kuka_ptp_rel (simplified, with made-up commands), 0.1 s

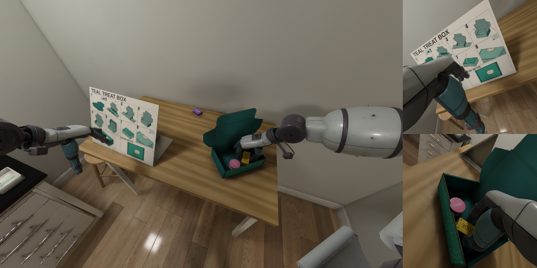R joints 110 97 -111 130 76 -33 -12, 467 -390 27, 3 -5 -100, 72 70 -1, 32, tips 22 29 153, 30 81 155, 5 81 155. L joints 65 55 -33 121 63 -77 12, 658 228 157, 0 1 -100, -82 57 1, 119, tips 21 14 152, 29 -128 154, 6 -131 154. Torso joints 449. Base. Head -24 46. Camera 205 -33 586, 64 -28 -72, -40 -91 0

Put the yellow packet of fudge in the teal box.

R: GRIP(33.0)
R: SET_middle({middle_x 0.0, middle_y 1.3, middle_z 1.3})
